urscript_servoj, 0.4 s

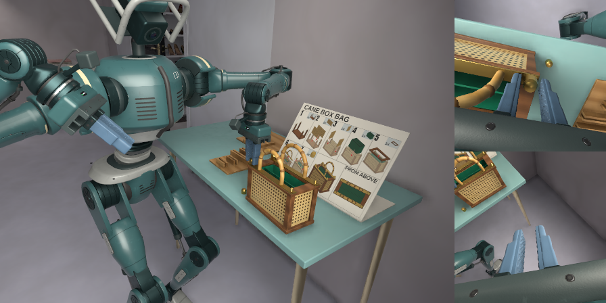R joints 5 77 34 133 -71 83 0, 352 -276 1118, 50 50 -71, 71 -70 1, 17. L joints 92 48 -90 125 -88 91 -33, 356 156 937, 0 0 -100, -93 36 0, 25. Torso joints 359. Base. Camera 809 -547 1321, -57 72 -40, 78 63 2
servoj([0.0906, 1.3525, 0.5995, 2.3130, -1.2444, 1.4419, -0.0044]) # right
rq_move(217) # right
servoj([1.6053, 0.8332, -1.5674, 2.1896, -1.5325, 1.5810, -0.5811]) # left
rq_move(196) # left
set_torso([0.359])
set_base([0.000, 0.000, 0.0000])

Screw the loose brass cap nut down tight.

servoj([0.0881, 1.3459, 0.6000, 2.3153, -1.2495, 1.4443, -0.0051]) # right
servoj([1.6042, 0.8283, -1.5709, 2.1899, -1.5388, 1.5838, 0.3872]) # left
set_torso([0.361])
set_base([0.000, 0.000, 0.0001])
